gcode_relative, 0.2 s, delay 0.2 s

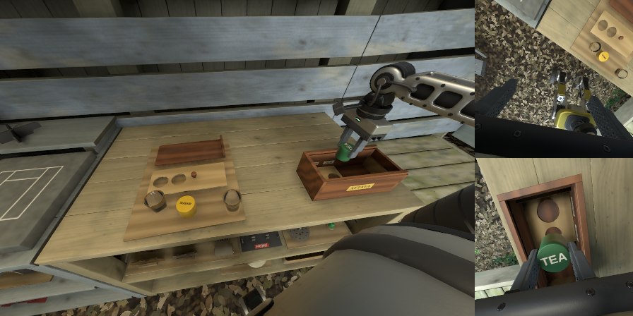R 287 -526 165, 0 1 -100, 94 -33 0, 43. L 361 258 507, 0 0 -100, 0 -100 0, 110. Base. Head -28 44. Camera 112 -39 496, 63 -34 -69, -47 -88 0

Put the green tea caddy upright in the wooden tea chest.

T1 G91 G1 X0.9 Y-0.8 Z-31.9 A0.0 B0.0 C0.0 S32.9
